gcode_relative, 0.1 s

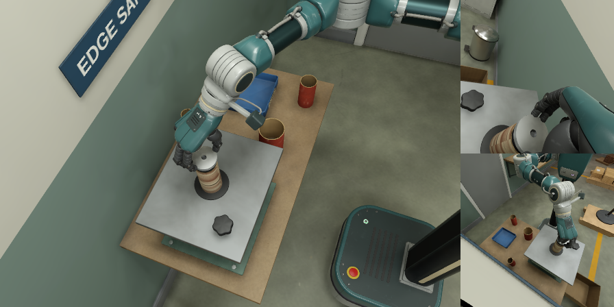R 602 203 1048, 1 -1 -100, 55 84 0, 49, tips 13 13 124, 23 76 125, 6 77 125, -9 40 61, -21 39 55. Base. Camera 345 521 1758, 25 -42 -87, -92 -38 -8

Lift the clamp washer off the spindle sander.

G91 G1 X-11.6 Y14.9 Z-0.3 A0.0 B0.0 C0.0 S33.8
